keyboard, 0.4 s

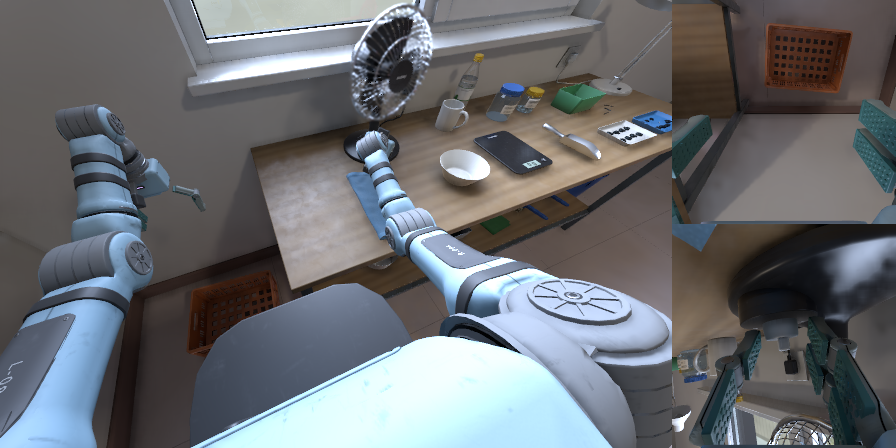R 160 451 674, 31 50 81, -88 -16 44, 42. L -396 431 342, 0 100 0, -93 0 -37, 120. Camera 512, 0 80 59, 100 0 0

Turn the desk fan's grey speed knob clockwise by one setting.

R> a2 r1 s4 x1
